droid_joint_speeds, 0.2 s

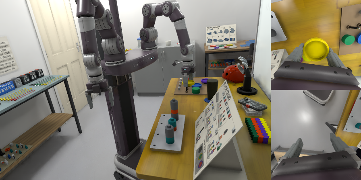R joints 66 28 12 132 -1 8 -13, 174 -445 982, 0 -1 -100, 78 62 -1, 94. L joints -9 15 64 85 -3 16 12, 373 143 903, 1 1 -100, 0 100 1, 78. Torso joints 804. Base. Camera 850 -964 1364, -61 70 -37, 79 60 -13

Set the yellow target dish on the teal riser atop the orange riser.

[0.00, 0.00, 0.00, 0.00, 0.00, 0.00, 0.00, 0.00, -0.68, 0.16, -0.21, -0.21, 0.05, 0.26, 0.91, 0.27, 0.000, 0.000, 0.000, 0.00]
